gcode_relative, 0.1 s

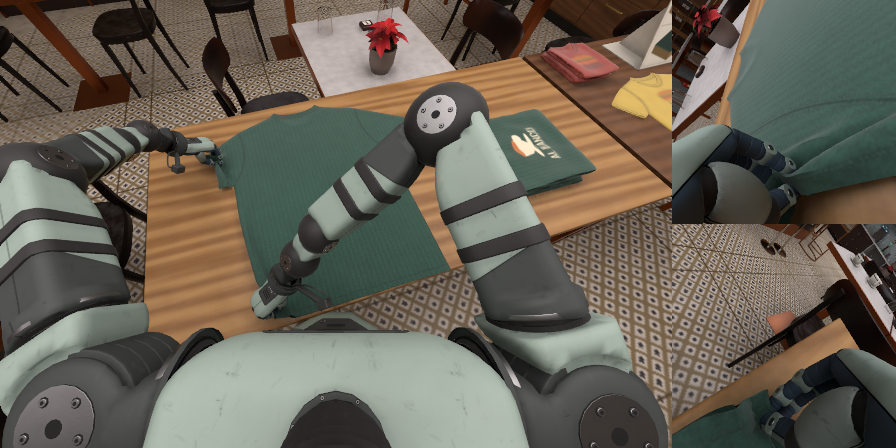R 193 138 813, 0 -1 -100, -53 85 0, 0, tips 14 36 102, 17 48 105, 4 49 105, -11 44 103. L 618 375 813, 0 0 -100, -76 65 0, 0, tips 11 -43 100, 19 -49 105, 3 -50 105, -11 -44 102. Base. Head 0 63. Camera 116 2 1398, 45 0 -89, 0 -100 0

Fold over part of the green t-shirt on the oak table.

T1 G91 G1 X0.3 Y-0.3 Z2.2
T2 G91 G1 X0.5 Y-1.1 Z5.4 A0.0 B-0.1 C-0.4 S0.0
